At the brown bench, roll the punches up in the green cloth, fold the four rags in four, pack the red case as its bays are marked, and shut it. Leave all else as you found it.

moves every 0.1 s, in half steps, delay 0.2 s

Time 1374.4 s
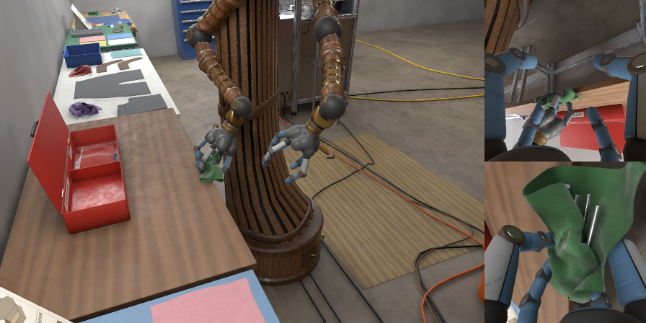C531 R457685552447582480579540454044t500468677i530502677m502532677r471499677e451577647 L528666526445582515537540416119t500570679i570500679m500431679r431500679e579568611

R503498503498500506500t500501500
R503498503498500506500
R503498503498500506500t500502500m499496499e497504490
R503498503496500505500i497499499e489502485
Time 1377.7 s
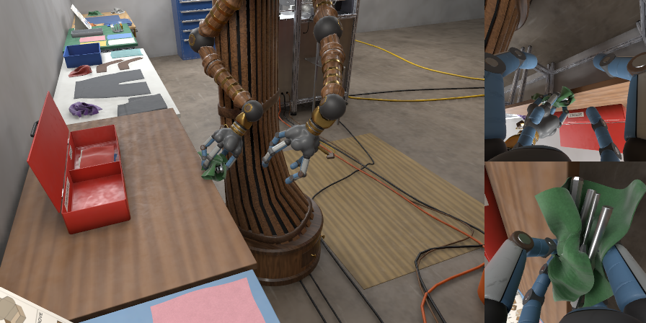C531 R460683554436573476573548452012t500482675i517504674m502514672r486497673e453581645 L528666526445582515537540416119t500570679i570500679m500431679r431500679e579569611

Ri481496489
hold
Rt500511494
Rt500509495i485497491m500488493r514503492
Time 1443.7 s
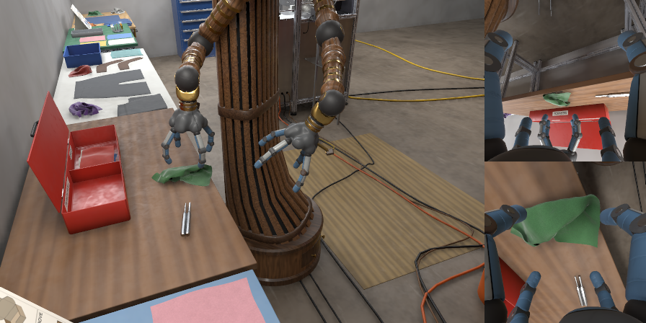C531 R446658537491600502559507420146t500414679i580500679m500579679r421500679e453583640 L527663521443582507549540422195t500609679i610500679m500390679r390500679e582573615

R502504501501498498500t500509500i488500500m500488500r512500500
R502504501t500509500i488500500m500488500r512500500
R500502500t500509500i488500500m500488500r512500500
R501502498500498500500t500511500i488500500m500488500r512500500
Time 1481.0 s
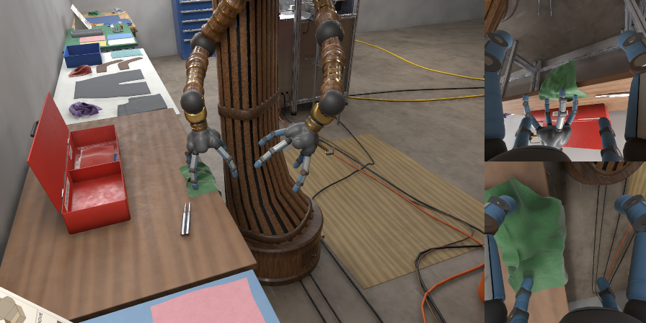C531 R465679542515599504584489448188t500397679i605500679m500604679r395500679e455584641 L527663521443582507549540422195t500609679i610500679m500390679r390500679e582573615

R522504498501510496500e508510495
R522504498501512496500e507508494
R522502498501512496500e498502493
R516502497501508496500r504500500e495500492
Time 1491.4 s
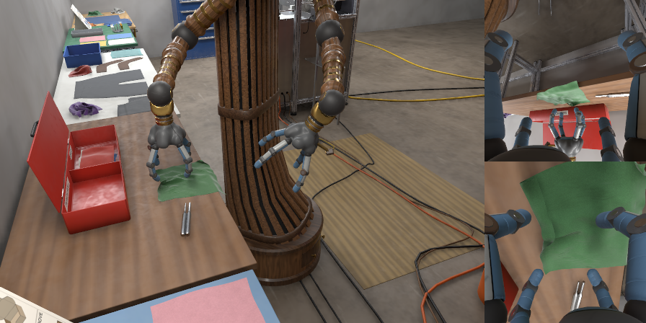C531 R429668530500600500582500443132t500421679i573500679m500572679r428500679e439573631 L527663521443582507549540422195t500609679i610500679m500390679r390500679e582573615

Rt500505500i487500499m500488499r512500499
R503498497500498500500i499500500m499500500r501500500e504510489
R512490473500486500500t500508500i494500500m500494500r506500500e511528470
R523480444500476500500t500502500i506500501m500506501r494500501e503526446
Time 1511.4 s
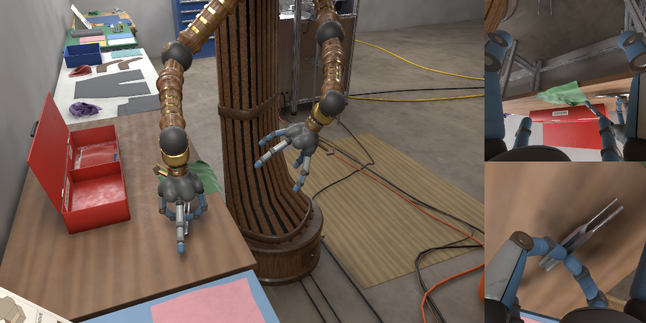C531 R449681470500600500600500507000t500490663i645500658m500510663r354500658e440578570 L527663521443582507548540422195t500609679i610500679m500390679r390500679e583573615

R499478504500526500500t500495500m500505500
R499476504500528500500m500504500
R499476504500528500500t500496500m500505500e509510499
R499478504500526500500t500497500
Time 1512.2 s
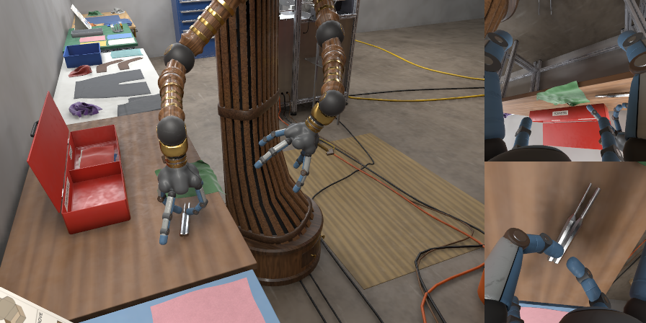C531 R449673470501600500596499473015t500482663i646500658m500517663r354500657e441580573 L527663521443582507548540422195t500609679i610500679m500390679r390500679e583573615

hold
hold
R499498502t500496503i499500502m500504503r501500502
Rt500477514i490500508m500522513r510500508
Rt500450520i477500516m500548519r523500516
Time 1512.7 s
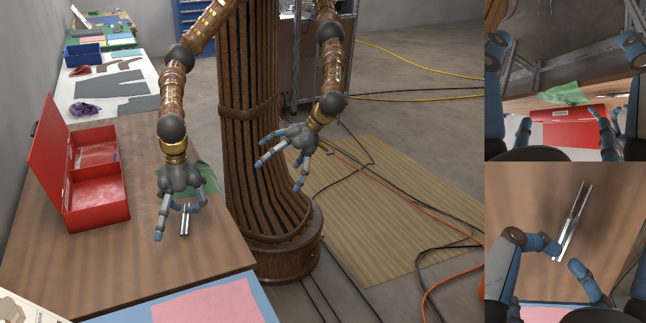C531 R449672470500600500594499466020t500480663i646500658m500520663r354500657e441581573 L527663521443582507548540422195t500609679i610500679m500390679r390500679e583573615

Rt500434514i471500518m500570514r529500518
Rt500440502m500564503
Rt500459495m500541497
Ri493500501m500522495r507500501
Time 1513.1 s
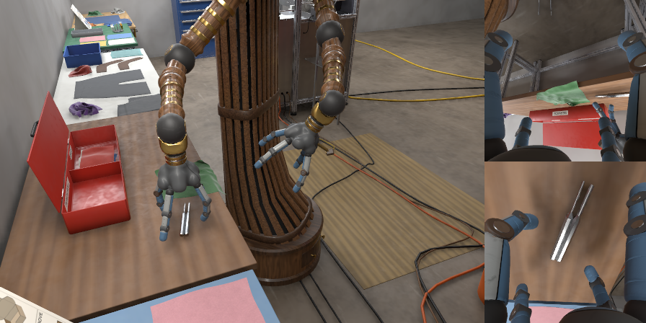C531 R449672470500600500594499466139t500420684i619500677m500578684r381500677e441581573 L527663521443582507548540422195t500609679i610500679m500390679r390500679e583573615

Ri495500501m500510498r505500501
hold
R499498502500502500500t500511500i494500500m500494500r506500500
Rt500514500i489500500m500488500r511500500
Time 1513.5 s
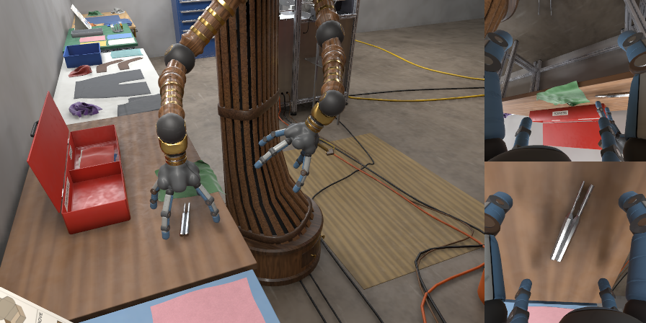C531 R449672470500600500594499466195t500390679i610500679m500610679r390500679e441581573 L527663521443582507548540422195t500609679i610500679m500390679r390500679e583573615

R499500504500504500500i489500500m500489500r512500500
R499500504500504500500t500506500i489500500m500490500r511500500
R499500502500504500500t500504500i489500500m500489500r511500500
R501498503500504500500t500504500i489500500m500489500r511500500
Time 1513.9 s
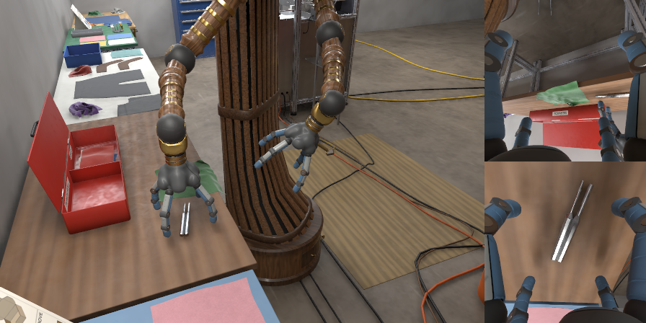C531 R449672470500600500593500464174t500404679i598500679m500598679r402500679e441581573 L527663521443582507548540422195t500609679i610500679m500390679r390500679e583573615

R501498503500504500500t500505500i489500500m500490500r511500500
R499498504500504500500t500507500i489500500m500489500r511500500
R499500504500504500500t500508500i489500500m500489500r511500500
R499500502500504500500t500508500i489500500m500489500r512500500
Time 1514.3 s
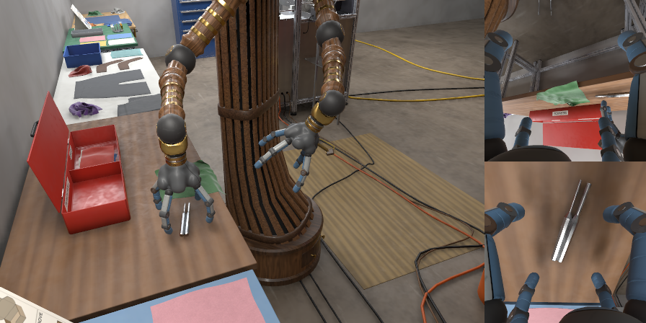C531 R449672470500600500592500461155t500410679i584500679m500585679r416500679e442581573 L527663521443582507548540422195t500609679i610500679m500390679r390500679e583573615

R501500503500504500500t500508500i489500500m500489500r512500500
R501500503500504500500t500509500i488500500m500489500r512500500
R499500504500504500500t500509500i488500500m500488500r512500500
R499498504t500509500i488500500m500488500r512500500
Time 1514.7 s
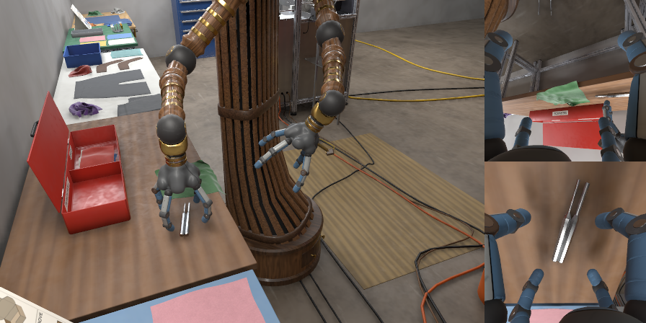C531 R449673470500600500591500458131t500421679i571500679m500571679r430500679e442582573 L527663521443582507548540422195t500609679i610500679m500390679r390500679e583573615

R499498504498504499500t500510500i488500500m500488500r512500500
Rt500512500i487500500m500487500r512500500
R499500502500504500500t500512500i487500500m500487500r513500500
R499500502500504500500t500512500i487500500m500487500r513500500
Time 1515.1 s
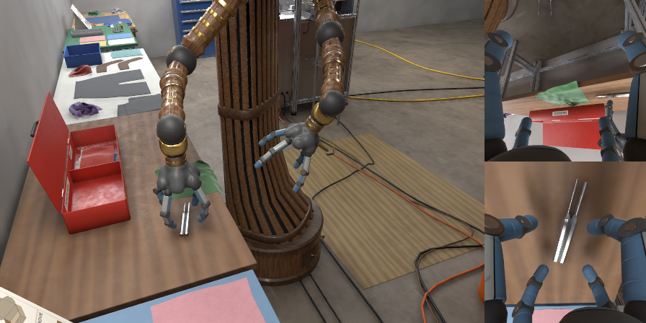C531 R449673470500600500590500456104t500433679i556500679m500557679r444500679e442582573 L527663521443582507548540422195t500609679i610500679m500390679r390500679e583573615

R501500503500504500500t500513500i487500500m500487500r513500500
R499498502500504500500t500513500i487500500m500486500r513500500
R499498504500504500500t500513500i488500500m500487500r512500500
R499498504500504500500t500513499i494500499m500493499r506500499
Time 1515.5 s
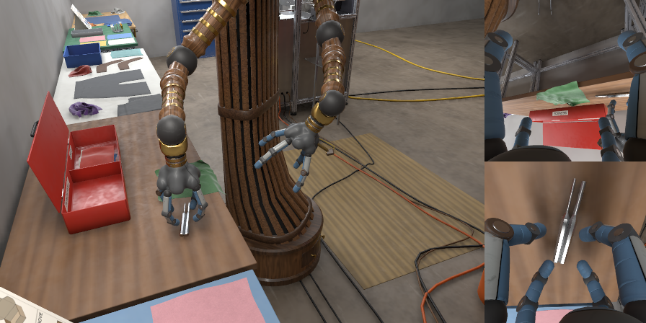C531 R449673470500600500588500453072t500449679i541500679m500541680r460500679e443583573 L527663521443582507548540422195t500609679i610500679m500390679r390500679e583573615

R499498502500504500500t500513499i496500499m500496499r503500499
R499498502499504502500t500502499i494500498m500495498r505500498
R499500504499504502500t500501500i500499500m500501500r499500500
R499500504500504500500i500499500m500500499r500499500
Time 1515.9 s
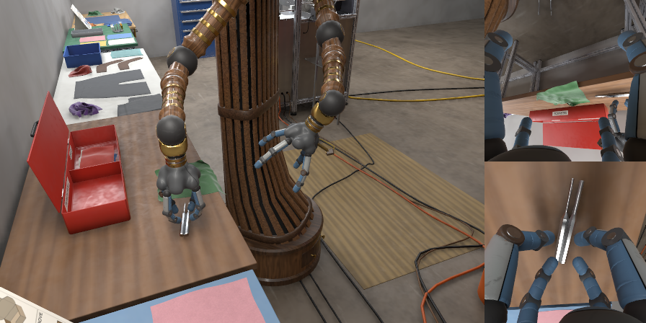C531 R449673470500600500587500450046t500466678i532500679m500531679r468500679e443583573 L527663521443582507548540422195t500609679i610500679m500390679r390500679e583573615

R499498502500504500500t500503501i504500501m500503501r497500501
R501498503500504500500
hold
Ri501500500m500501500
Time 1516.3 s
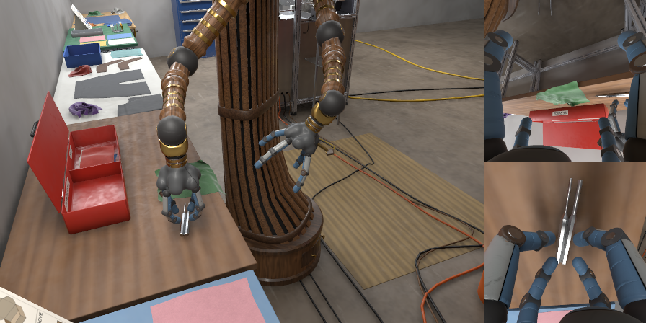C531 R449673470500600500585500448046t500466679i532500679m500532679r468500679e444583573 L527663521443582507548540422195t500609679i610500679m500390679r390500679e583573615

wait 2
R499498504500502500500t500499500i501500500m500502500r498500500
R499500504500504500500t500498500i502500500
R499500502500504500500m500502500r498500500
R499498502498504499500t500498500i502500500m500502500r498500500
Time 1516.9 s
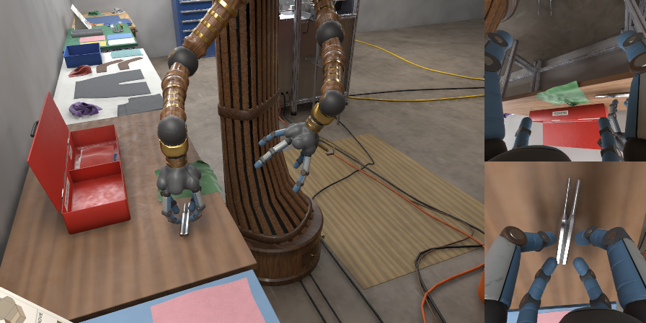C531 R449674470500600500584500446047t500466679i534500679m500534679r467500679e444584573 L527663521443582507548540422195t500609679i610500679m500390679r390500679e583573615

R499498502498504499500
R499500504500504500500t500498500i502500500m500502500r498500500
R500500504500504500500
R501498503500504500500t500498500i502500500m500502500r498500500
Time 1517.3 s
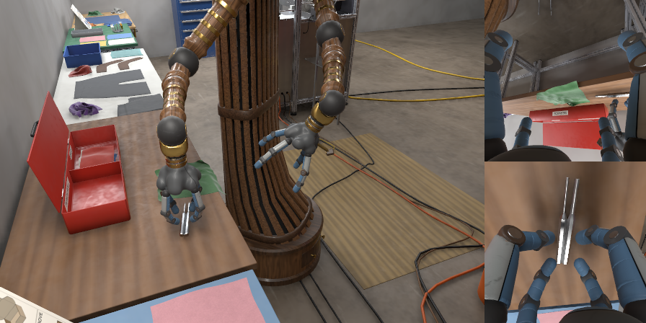C531 R449674470500600500583500444052t500464679i536500679m500536679r464500679e444584573 L527663521443582507548540422195t500609679i610500679m500390679r390500679e583573615

R499498502500504500500
R499500504500504500500t500498500i502500500m500502500r498500500
R499500504500504500500
R499498502500504500500t500498500i502500500m500502500r498500500
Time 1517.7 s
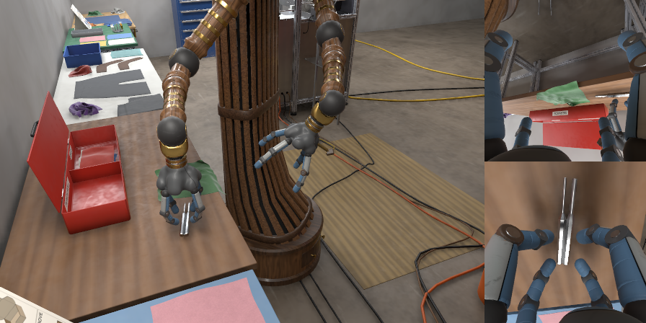C531 R449674470500600500581500441056t500462679i538500679m500537679r463500679e445584573 L527663521443582507548540422195t500609679i610500679m500390679r390500679e583573615

R501498503500504500500
R501500503500504500500t500498500i502500500m500502500r498500500
R499500504500504500500
R499498504500504500500i502500500m500502500r498500500
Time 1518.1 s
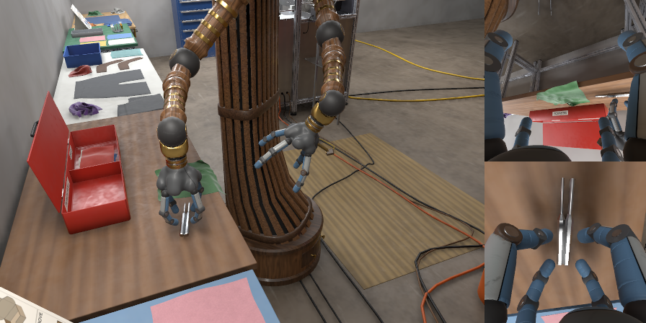C531 R449674470500600500579500439060t500460679i540500679m500539679r461500679e445585573 L527663521443582507548540422195t500609679i610500679m500390679r390500679e583573615

R499498502500504500500
R499498502500504500500t500498500i502500500m500502500r498500500
R499498502500504500500
R499500504
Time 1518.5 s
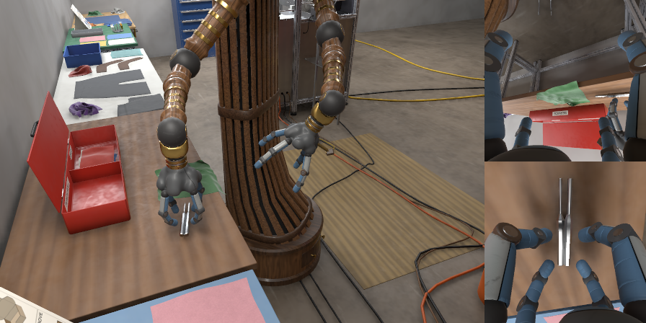C531 R449675470500600501577500436063t500459679i542500679m500541679r459500679e445585573 L527663521443582507548540422195t500609679i610500679m500390679r390500679e583573615

R499506504498502499500
R499512504
R499512502
R499512502
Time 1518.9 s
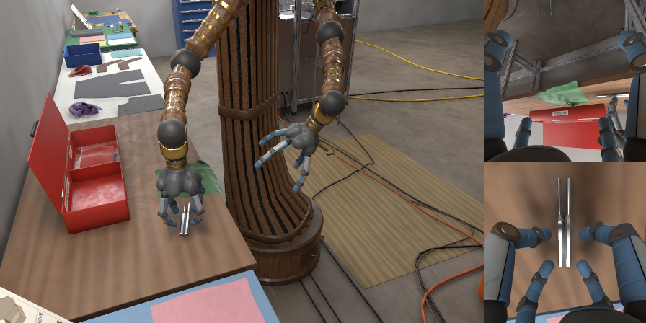C531 R449676470500600500576500435066t500457679i543500679m500542679r458500679e446585573 L527663521443582507548540422195t500609679i610500679m500390679r390500679e583573615

R499514502
R501514503
R500514504
R499512504
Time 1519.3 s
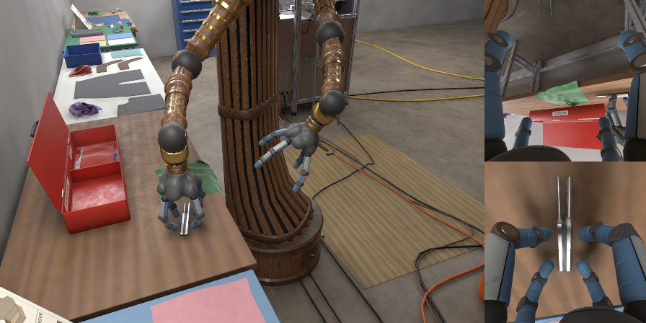C531 R449679470500600500576500435066t500457679i543500679m500542679r458500679e447586573 L527663521443582507549540422195t500609679i610500679m500390679r390500679e583573615

R499506504
hold
hold
Rt500504500i497500500m500497500r503500500
R501500503t500506500i495500500m500495500r505500500
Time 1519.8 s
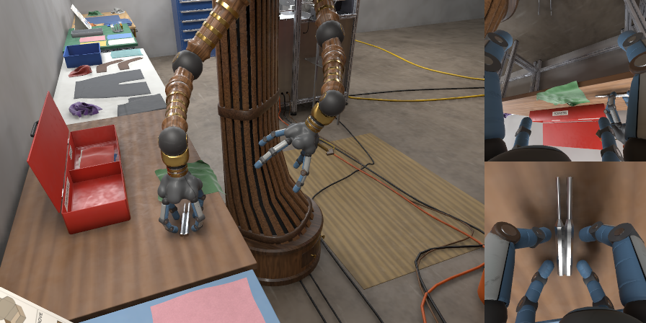C531 R449681470500600500576500435066t500457679i543500679m500542679r458500679e448587572 L527663521443582507548540422195t500609679i610500679m500390679r390500679e583573615

R501500503500500500500t500506500i495500500m500495500r505500500
Rt500506500i495500500m500494500r505500500
R499500502t500506500i495500500m500494500r505500500
Rt500506500i495500500m500494500r505500500
Rt500501500i494500500m500494500r505500500
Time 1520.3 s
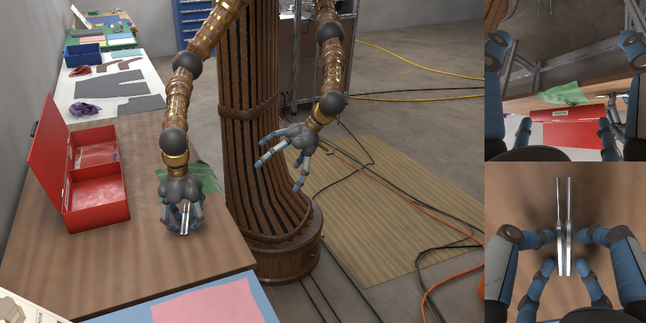C531 R449681470500600500576500435054t500464679i538500679m500537679r463500679e448587572 L527663521443582507548540422195t500609679i610500679m500390679r390500679e583573615

Ri494500500m500494500r505500500
Ri494500500m500499500r502500500
Rt500506498i496500498m500496498r505501498
Rt500511496i490500495m500489495r512501495
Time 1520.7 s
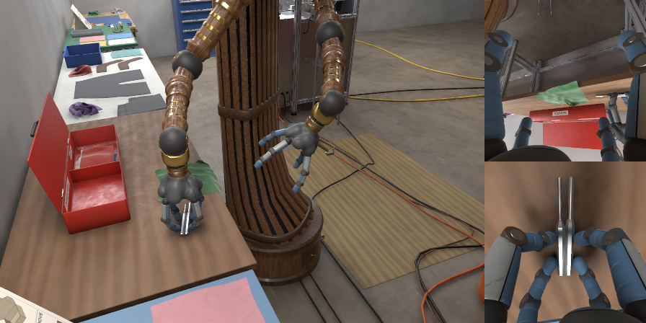C531 R449681470500600500576500435045t500466680i532500679m500531679r467499679e448587572 L527663521443582507548540422195t500609679i610500679m500390679r390500679e583573615

Rt500514494i484500491m500482491r518501491
Ri483498492m498483492r517501492
Rt500511495i486496493m496485493r513503494
Rt500509496i491494496m494491496r507506497
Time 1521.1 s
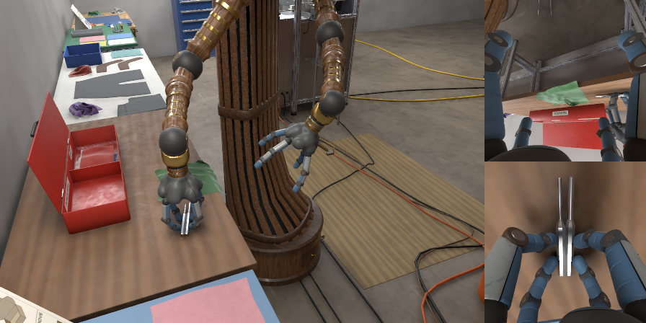C531 R449682470500600500576500435038t500470678i528503678m503527678r472498677e448587572 L527663521443582507548540422195t500609679i610500679m500390679r390500679e583573615

Rt500506497i496493498m493495498r504506498
Rt500503499i500492500m493500500r500507500
hold
R499498504
R499496502
R499494502m494498499
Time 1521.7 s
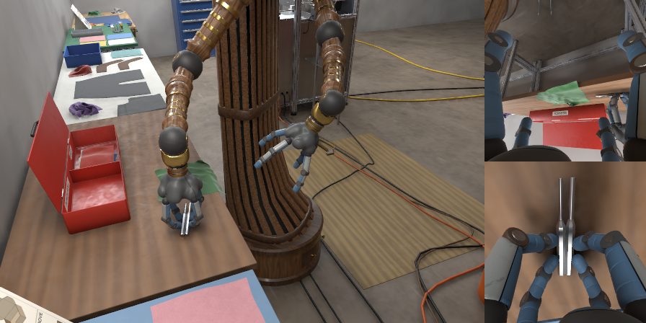C531 R449681470500600500576500435035t500471678i526503676m503525677r474497676e447587572 L527663521443582507548540422195t500609679i610500679m500390679r390500679e583573615

R499492502i496498498m498496498r504502498
R499488504t500503498i495499497m499494497r506501497
R499486504t500504498i493500497m499493497r507501497
Rt500504498i493499497m499492497r508501497e504502495
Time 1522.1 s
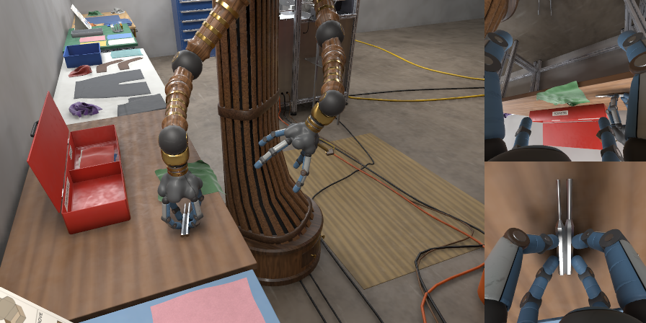C531 R449680470500600500576500435035t500473677i527500677m501527677r472499677e447586572 L527663521443582507548540422195t500609679i610500679m500390679r390500679e583573615

hold
R501498503t500502500i498500500
Rt500502500i498500500m499498499r502500499
Rt500498504i505500505m499504505r496500505
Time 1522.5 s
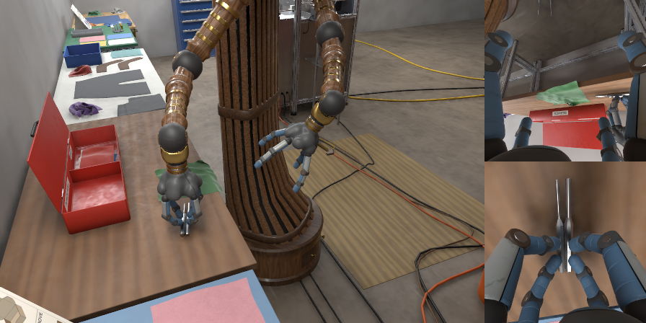C531 R449679470500600500576500435023t500477675i520500674m501520674r479500674e447587573 L527663521443582507548540422195t500609679i610500679m500390679r390500679e583573615

Rt500499504i504500505
Rt500500503i502500504m500502504r498500504
Rt500503501i497500501m500497501r502501501
Rt500504500i494500499m500496500r504500500
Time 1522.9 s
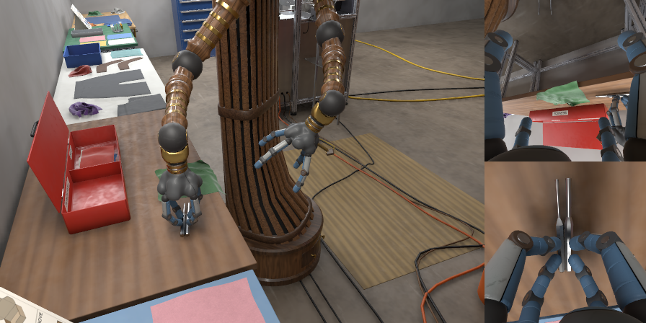C531 R449678470500600500576500435024t500478678i523500678m500522678r478499678e447587573 L527663521443582507548540422195t500609679i610500679m500390679r390500679e583573615

Rt500505500i494500499m500495500r505500500
Rt500505500i499500499m500495500r504500500
R499502502t500501499i496500498m500498499r502500499
R499496502t500503497i492500495m500495496r505500496
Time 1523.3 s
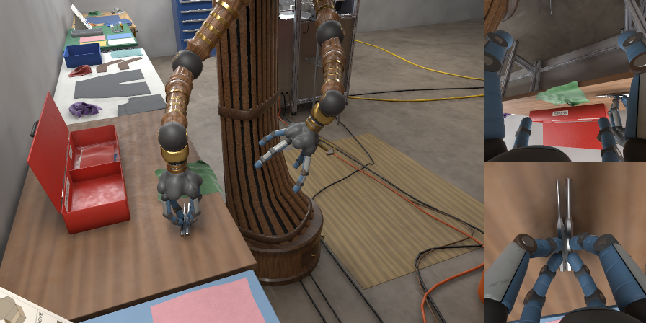C531 R449678470500600500576500435018t500481679i521500679m500519679r480500679e447587573 L527663521443582507548540422195t500609679i610500679m500390679r390500679e583573615

R499488502t500501498r504500497
R499482504t500498500i498499499m500501499r499500499
R499482504t500494502i505499502m500507502r494500502
R500482504t500487502i514500503m500515503r486500503
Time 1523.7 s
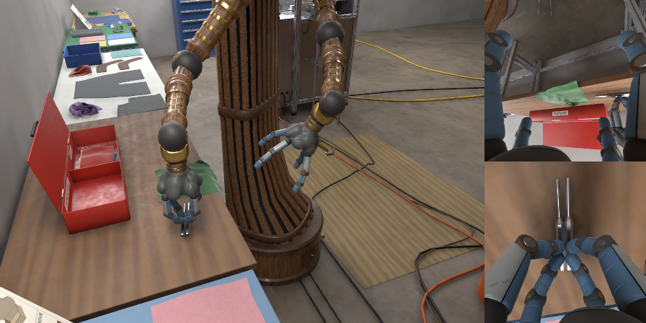C531 R449677470500600500576500435007t500486676i515501676m500513676r486500676e447586573 L527663521443582507549540422195t500609679i610500679m500390679r390500679e583573615

R500482504t500494502i508500503m500508503r493500503
R504488508497500497500t500492501i510500502m500510502r491500502
R506494513494500493500t500497500i504500501m500504501r496500501
R506496517493498491500t500492500i508500500m500509500r492500500
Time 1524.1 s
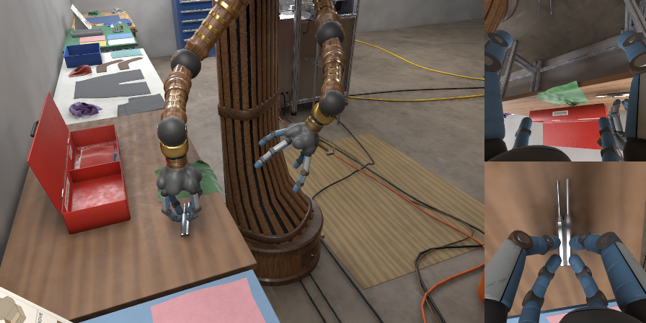C531 R449674470500600500576500435029t500475679i524500678m500524678r476500678e446586574 L527663521443582507548540422195t500609679i610500679m500390679r390500679e583573615

R506494517493498491500t500498500i502500500m500502500r498500500
R507496515493498491500t500494500i506500500m500506500r494500500
R507496515493500491500t500498500i503500500m500503500r497500500
R507496515493500491500t500492500i508500500m500508500r492500500
